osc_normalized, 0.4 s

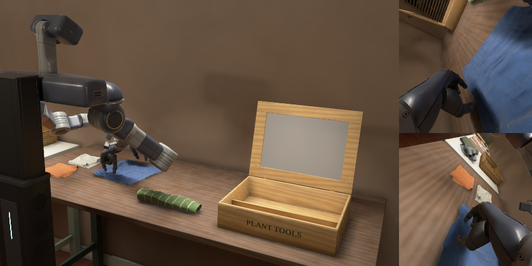R 439 83 868, 9 1 -100, 9 100 2, 24, tips 15 20 124, 15 74 126, 7 44 74, -10 40 66, -21 39 60. L 665 60 868, 34 -6 -94, 9 100 -3, 24, tips 15 -20 125, 15 -74 125, 6 -44 74, -10 -40 66, -21 -39 60. Base. Camera -1009 -1137 1538, 86 44 -25, 46 -89 2

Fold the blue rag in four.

[-0.002, 0.004, -0.056, 0.000, 0.000, 0.000, 0.50, 0.000, 0.000, 0.000, 0.000, 0.000, 0.000, 0.000, 0.000, 0.000, 0.000, 0.000, 0.000, 0.000, 0.000, 0.000, 0.004, 0.005, -0.059, 0.000, 0.000, 0.000, 0.49, 0.000, 0.000, 0.000, 0.000, 0.000, 0.000, 0.000, 0.000, 0.000, 0.000, 0.000, 0.000, 0.000, 0.000, 0.000, 0.000, 0.000, 0.000]
